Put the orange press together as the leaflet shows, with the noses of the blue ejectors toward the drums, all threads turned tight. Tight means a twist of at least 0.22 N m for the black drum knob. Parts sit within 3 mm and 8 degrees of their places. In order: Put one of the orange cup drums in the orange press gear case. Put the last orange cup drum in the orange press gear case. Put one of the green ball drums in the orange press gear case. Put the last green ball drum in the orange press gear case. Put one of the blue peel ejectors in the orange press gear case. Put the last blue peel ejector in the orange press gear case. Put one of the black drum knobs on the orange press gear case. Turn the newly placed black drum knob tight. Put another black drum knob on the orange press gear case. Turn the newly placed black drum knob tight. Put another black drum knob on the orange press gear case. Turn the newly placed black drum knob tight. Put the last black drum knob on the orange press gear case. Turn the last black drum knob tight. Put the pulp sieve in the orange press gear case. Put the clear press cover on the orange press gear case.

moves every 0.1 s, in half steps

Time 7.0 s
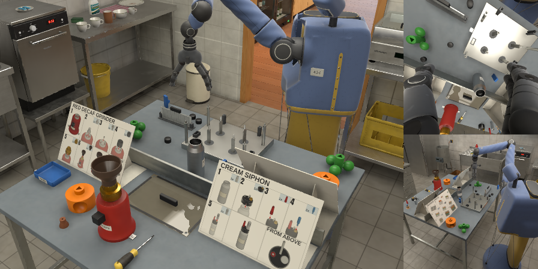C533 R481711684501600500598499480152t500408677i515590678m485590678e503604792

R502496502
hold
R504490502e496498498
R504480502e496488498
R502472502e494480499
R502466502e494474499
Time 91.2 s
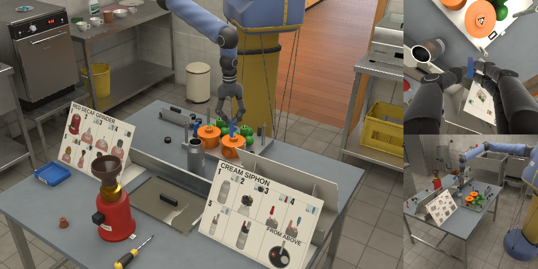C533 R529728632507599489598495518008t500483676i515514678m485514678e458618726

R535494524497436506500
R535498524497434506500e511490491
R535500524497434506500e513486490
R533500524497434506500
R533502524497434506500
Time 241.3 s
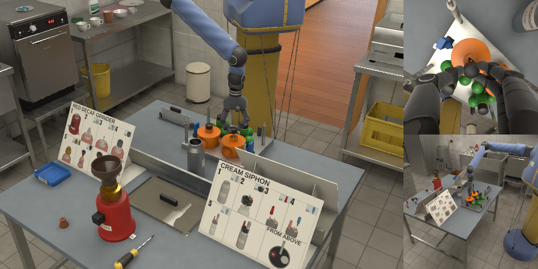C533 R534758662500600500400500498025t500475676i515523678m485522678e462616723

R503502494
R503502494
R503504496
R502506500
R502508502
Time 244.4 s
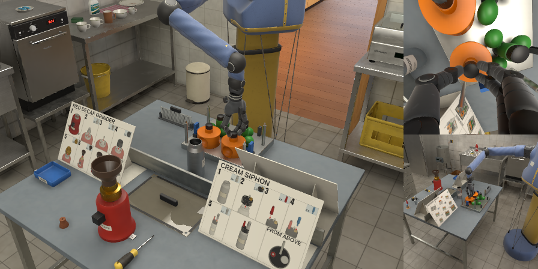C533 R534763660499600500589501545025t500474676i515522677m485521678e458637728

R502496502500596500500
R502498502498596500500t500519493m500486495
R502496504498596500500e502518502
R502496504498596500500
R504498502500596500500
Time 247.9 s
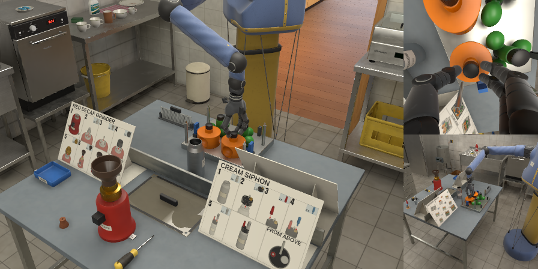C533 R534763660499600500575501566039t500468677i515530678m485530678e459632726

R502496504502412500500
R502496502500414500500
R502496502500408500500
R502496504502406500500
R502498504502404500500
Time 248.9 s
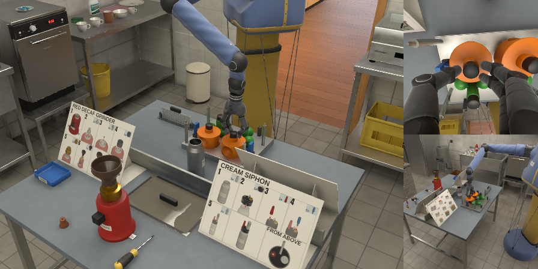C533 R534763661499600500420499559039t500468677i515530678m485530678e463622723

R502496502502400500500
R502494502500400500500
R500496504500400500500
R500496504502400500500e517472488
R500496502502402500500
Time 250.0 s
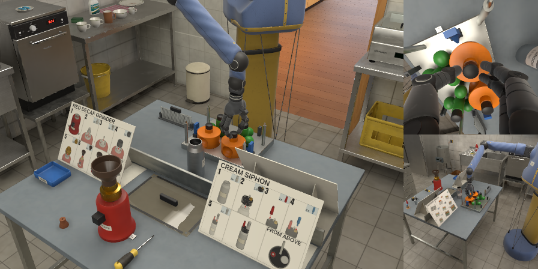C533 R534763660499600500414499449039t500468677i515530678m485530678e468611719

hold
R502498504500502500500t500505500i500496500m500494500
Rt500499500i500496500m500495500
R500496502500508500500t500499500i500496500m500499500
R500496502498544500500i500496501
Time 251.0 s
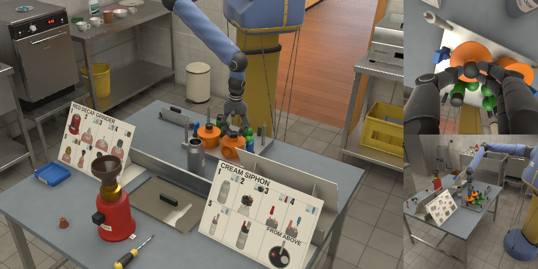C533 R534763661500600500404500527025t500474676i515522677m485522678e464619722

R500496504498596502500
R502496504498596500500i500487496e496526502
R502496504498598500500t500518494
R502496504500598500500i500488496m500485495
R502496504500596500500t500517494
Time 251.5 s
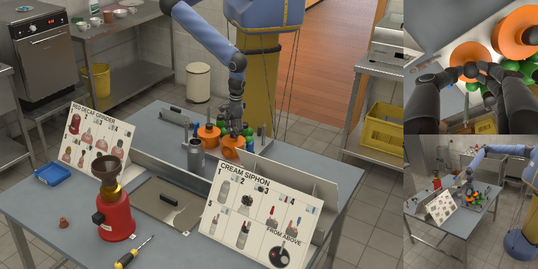C533 R534763660500600500471500596025t500474676i515521677m485522678e461626724

R502496504498598500500e497524504
R502496504498598500500t500517494i500489496m500486495
R502496504500598500500
R502496504500596500500
R504496503498596502500m500487496e502524502
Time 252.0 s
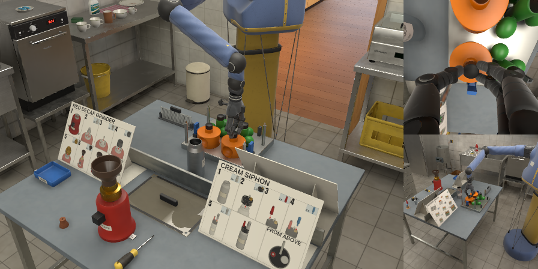C533 R534763660500600500559500581025t500474676i515521677m485522678e459632726

R504496503498598502500t500516494
R504496503500596500500
R502496504500596500500e498520504
R502496504498596500500
R504496503498598500500
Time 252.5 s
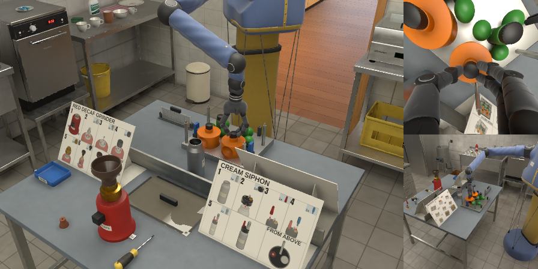C533 R534763661500600500600500502025t500474676i515521677m485522678e458637728

R504496502500598500500
R504496502500596500500e506518499
R504496502498596502500
R504496502498598500500
R502496502498596500500
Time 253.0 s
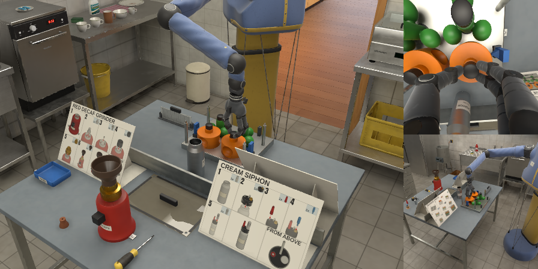C533 R534763661500600500562500422025t500474676i515521677m485521678e457643730

R502496502500596500500e504520502
R502496502500598500500
R502496502498598500500
R502496502498582500500t500518494i500490497e502514502
R502496502500544500500
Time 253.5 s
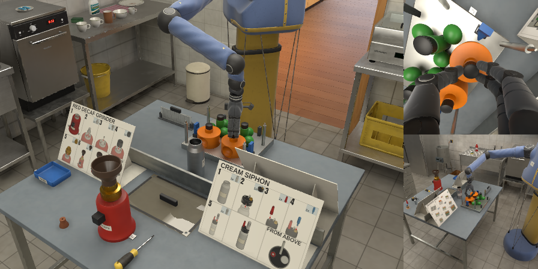C533 R534763661500600500486500401025t500474676i515521677m485522678e457647731

hold
hold
Rt500515495i500492497m500488496
R502496502498498500500t500506498i500496499m500495499e503488494
R502496502498492500500t500499500i500501500m500501500e503480492
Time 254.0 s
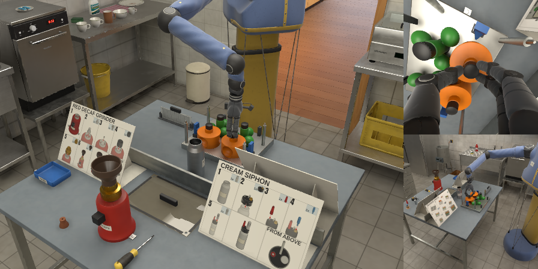C533 R534763661500600500475500403025t500474676i515521677m485522678e457646730

R502496502500478500500t500498500i500502500m500502500e505482491
R502496502502448500500t500497500i500503500m500503500
R500498504502420500500t500497500i500504500m500504500
R498498504500406500500t500496500i500506501m500507500e503482494
R500496504500404500500t500498500m500505500
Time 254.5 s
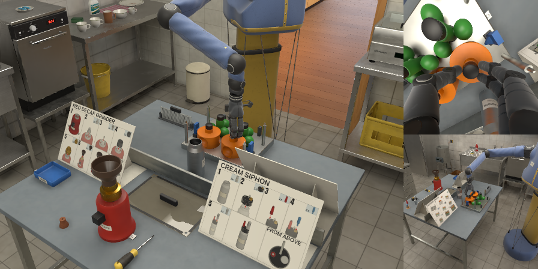C533 R534763661500600500530500404035t500469677i515526678m485527678e458641729

R502494502500404500500t500500499
R502496502502404500500t500501500i500502500e509486491
R500496502502404500500
R500496502500404500500e507482491
R500496504500406500500
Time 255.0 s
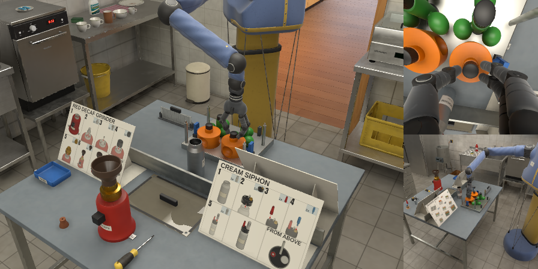C533 R534763660500600500590500457039t500469677i515530678m485530678e458635727

R502496504500406500500
R502496502502404500500e507482493
R502498504502406500500
R502496502500412500500
R502496502500414500500
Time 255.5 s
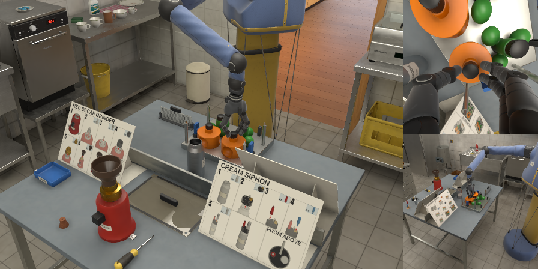C533 R534763661500600500587500550039t500469677i515530678m485530678e460631726

R502496502500412500500
R502496504500406500500
R502496504502404500500
R502496504502404500500
R502496502500404500500e511482491
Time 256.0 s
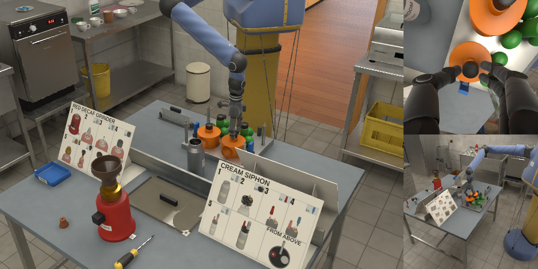C533 R534763661500600500517500599039t500469677i515530678m485530678e461626724

R500496502500402500500
R500496502500402500500e515476488
R500496502502402500500
R502496502500400500500
R502498504500400500500
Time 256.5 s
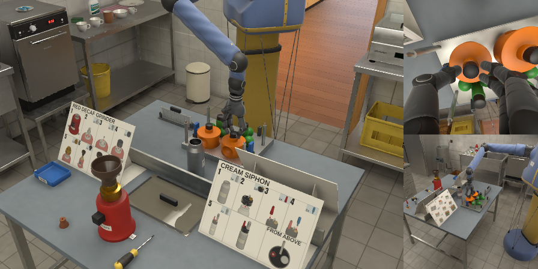C533 R534763661499600500431499572039t500469677i515530678m485530678e464619722

R502496502502400500500e517476488
R502496502502398500500
R500496502500400500500e517474490
R502494502500400498500
R502496504502400500500
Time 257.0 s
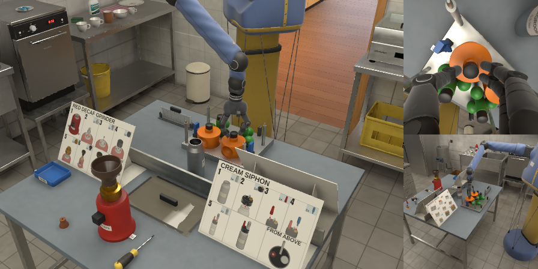C533 R534763660500600500401500485039t500469677i515530678m485530678e468611720

R500498504502416500500
R502494502500456500500
R500496504500486500500
hold
hold
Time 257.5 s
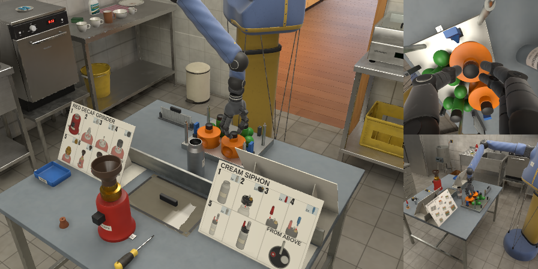C533 R534763661500600500415500448039t500469677i515530678m485530678e470608719

Rt500505500i500495500m500494500
R502498502500502500500e498518500
Rt500505500i500495500m500494500e492522503
R500498504500502500500t500501500i500495500m500494500
Rt500504499i500497499m500497499e494516503
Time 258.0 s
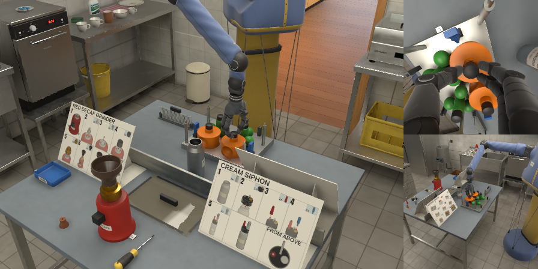C533 R534763661500600500414500449029t500472677i515524678m485524679e469610719

R502496502498510500500t500513496i500492497m500491497
R500496502498544500500t500516494i500491496m500489495
R500496502500580502500t500516494i500491497m500489496
R500496502500598502500t500517494i500490497m500487496
R500496502498602500500t500518493i500488496m500486495e489530505
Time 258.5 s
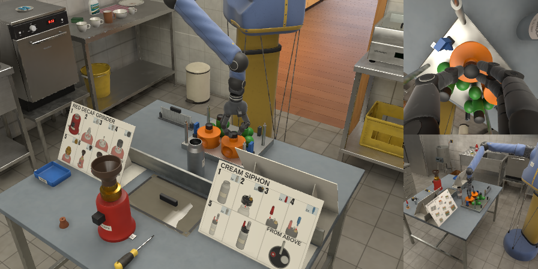C533 R534763661500600500400500498025t500475676i515522677m485523678e466616721

R500496504498600500500t500520493i500487496m500484495
R500496504498598500500
R500496504498596502500m500485495
R500496504500596502500e498528502
R502496504500596500500t500519493i500489496m500486495
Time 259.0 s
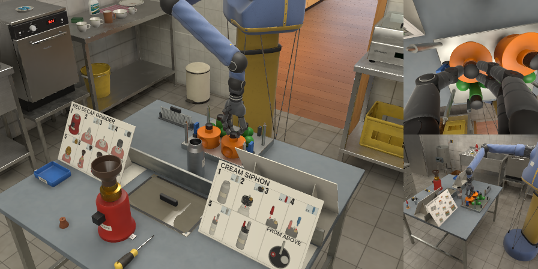C533 R534763660500600500438500579025t500474676i515521677m485522678e462623723

R502498504498598500500
R501496506498598502500t500517494m500487496e497526504
R503498506500596502500
R502498504500598500500i500490497
R502496504500594500500e500516502
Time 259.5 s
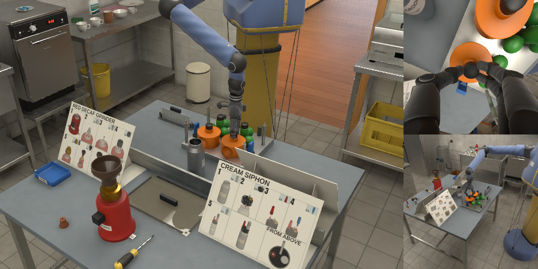C533 R534763660499600500516500599025t500474676i515522677m485522678e460630726

R502496504500590500500e502506500
R504498503500588500500
R504498503498588500500i500490497
R504498503498592502500t500517494e502522502
R504496503500596500500
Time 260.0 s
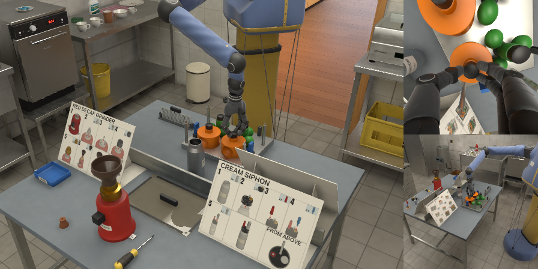C533 R534763661499600500589501545025t500474676i515522677m485522678e459633727

R504498503500598500500i500491497m500488496
R504498503498598500500e502524502
R504498502498598500500
R504498502500596500500
R504496502500596500500
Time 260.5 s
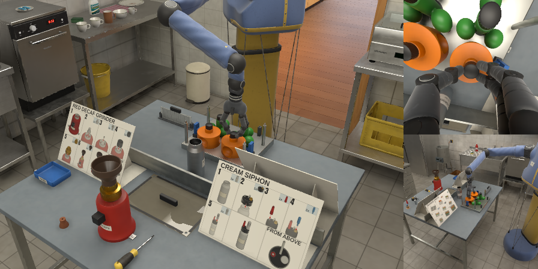C533 R534763661500600500590500456025t500474676i515522677m485522678e458639728

R502498502498596500500e498516504
R502498502498596500500
R502498502498596500500
R502498502498598500500
R502498500500596500500e504520502
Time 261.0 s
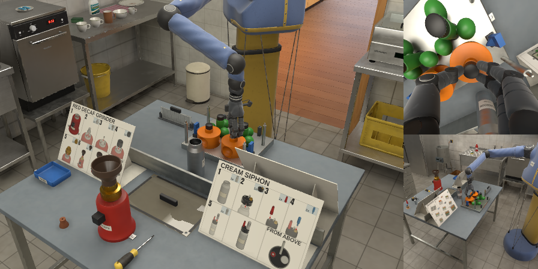C533 R534763661500600500520500402025t500474676i515522677m485522678e457644730

R502498502500590500500
R502496502498556500500
hold
hold
R500498502500500502500
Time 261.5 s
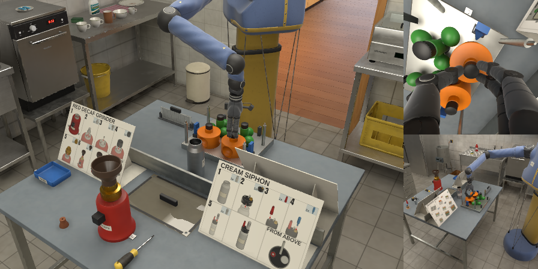C533 R534763661500600500477500403025t500474676i515522677m485522678e457646731

hold
hold
Rt500512496i500493498m500491497
R500498502500496500500t500504499i500498499m500497499
R500498502500490500500t500499500i500501500m500501500
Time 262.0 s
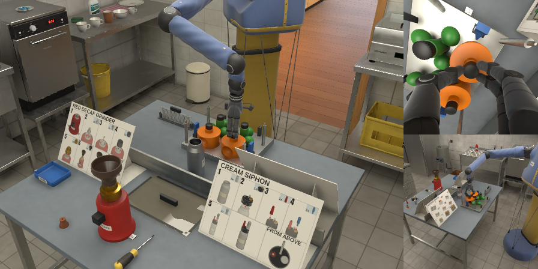C533 R534763661500600500478500402026t500473677i515522677m485523678e457646730

R502498502500478500500t500498500i500502500m500502500
R502498502500448500500t500497500i500503500m500504500
R502498502500420500500t500497500i500504500m500504500e503484494
R502496504500406500500t500496500i500505500m500506500
R502494502500404500500t500498500m500504500
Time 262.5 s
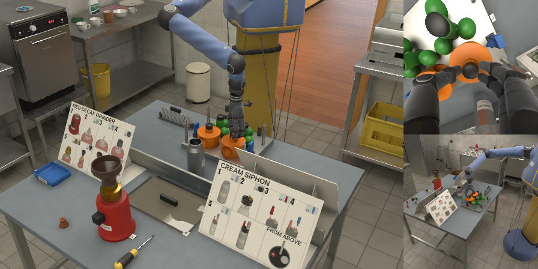C533 R534763661499600500540500408037t500468677i515527678m485529678e458643729

R500496504502404500500i500503501
R500496502502402500500e507482491
R502496502500404500500
R502496502500404500500
R500496502502404500500e505484493
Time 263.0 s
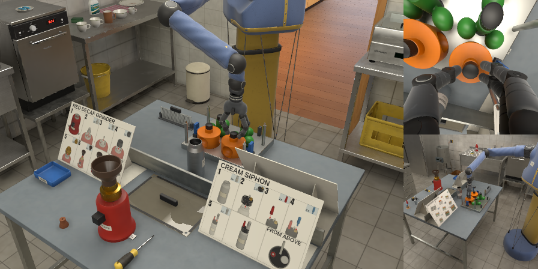C533 R534763661499600500597501477039t500468677i515530678m485530678e458639728

R502496502502404500500
R502496502500404500500e507478491
R500496504500404500500
R502494502502404500500
R500496504502402500500
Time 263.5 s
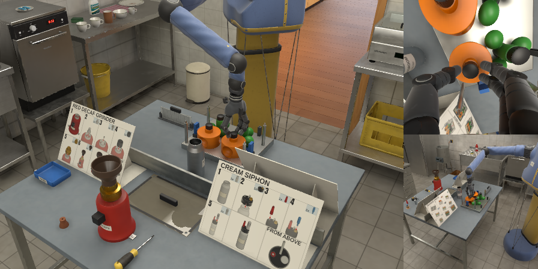C533 R534763661499600500578500563039t500468677i515530678m485530678e459633726

R502496502500402500500e509478491
R502498504500402500500
R502496504502402500500
R502496504502404500500
R502496502500404498500e513478488
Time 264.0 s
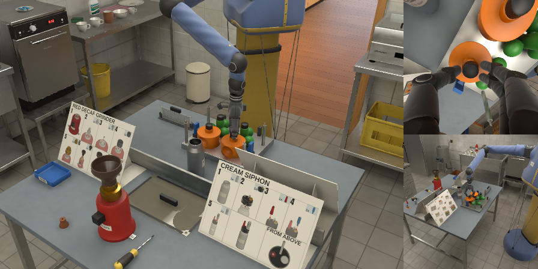C533 R534763661499600500506500600039t500468677i515530678m485530678e461627724

R500496502500404500500
R500496502500404500500
R502496504500402500500
R502496502502402500500e515480490
R502496502502404500500
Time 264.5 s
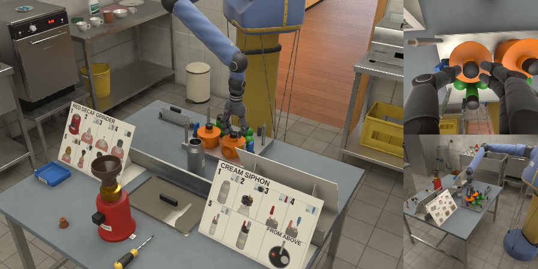C533 R534763661499600500419499559039t500468677i515530678m485530678e464620722

R502496502500402500500e515478488
R500494502500400498500
R502496502502400498500e517476490
R500498504500398500500
R502496504500418500500
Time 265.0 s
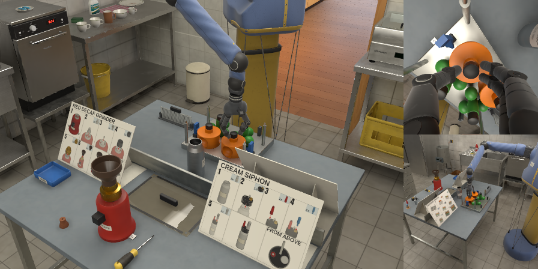C533 R534763661500600500405500469039t500468677i515530679m485530678e468612720

R502494502500458500500
hold
hold
hold
Rt500508500i500491500m500492500e498512500
Rt500503499i500498499m500498499e494522503
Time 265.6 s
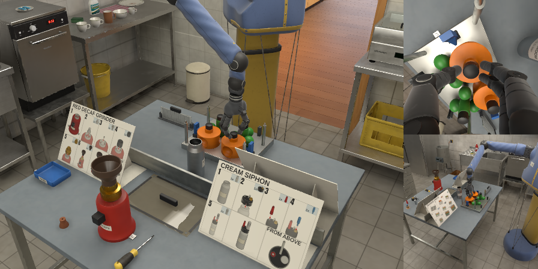C533 R534763661500600500409500460036t500469677i515528679m485529678e468611720

R500498504t500510497i500492498m500492498
R500498504500502500500t500501500i500494500m500495500
Rt500499501i500496501m500497501e498520500
R502498502500508500500t500504499i500499499m500499500
R502498504500542500500t500514495i500493496m500493497
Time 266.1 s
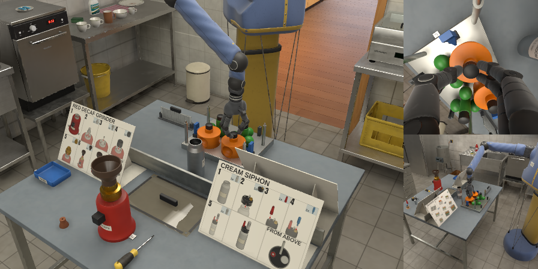C533 R534763661500600500407500462029t500472677i515522678m485524678e466614720

R502498504500580502500t500522491i500487494m500487494
R500498502498596502500t500521492i500486495m500485495
R500496502498600500500t500521492i500484495m500485495
R500496504498600500500
R500496504498600500500
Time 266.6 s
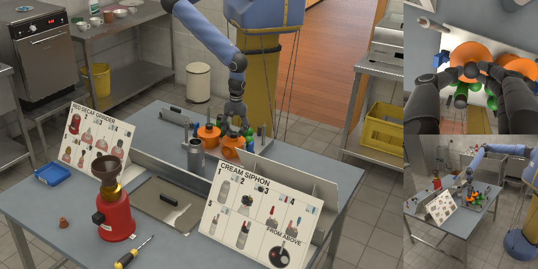C533 R534763660500600500411500545025t500475676i515522677m485522677e463622723

R500496504498598500500
R500496504500598500500e498524502
R500496504500598500500
R503496506498596500500
R503496506498590500500
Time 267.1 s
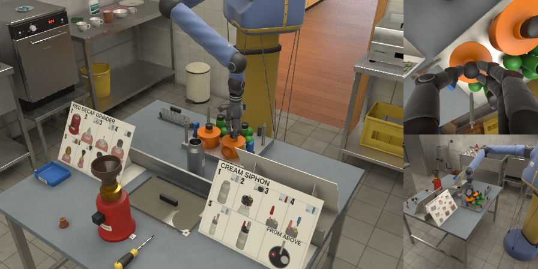C533 R534763660500600500482500598025t500474676i515521677m485522677e460629725

R503496506500586500500e502516500
R502496504500588500500e504506498
R504496503500592502500
R505496505498596502500
R504496503498598500500e498524504
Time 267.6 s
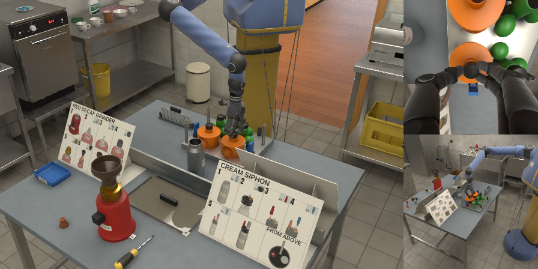C533 R534763660499600500556500583025t500474676i515521677m485522677e459633726

R504496503498600500500
R504496503498598500500
R504496503498598500500e498522504
R504496503500590500500
R504496503500574500500
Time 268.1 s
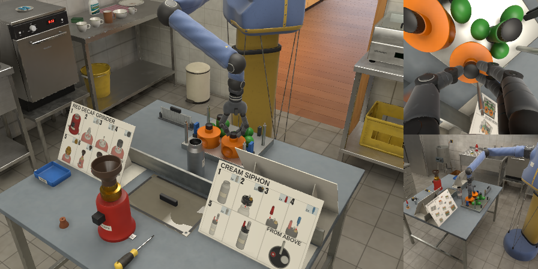C533 R534764661500600500600500497025t500474676i515521677m485522677e458638728

R504496502500560500500
R504496502498554500500
R504496502498544502500
R504496502500522502500
R504496502500506500500t500519493i500488496m500488496
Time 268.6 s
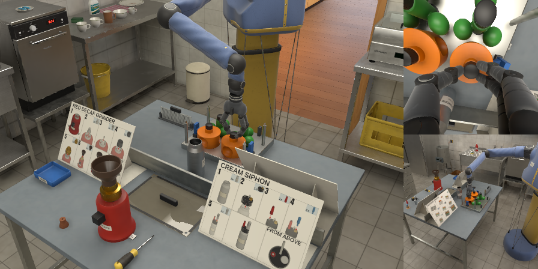C533 R534764661499600500590501456025t500474676i515521677m485522677e458641729

Rt500522492i500486495m500486495
hold
R504496502500510500500e504498498
R504496502500530500500e507502495
R504496502500544502500
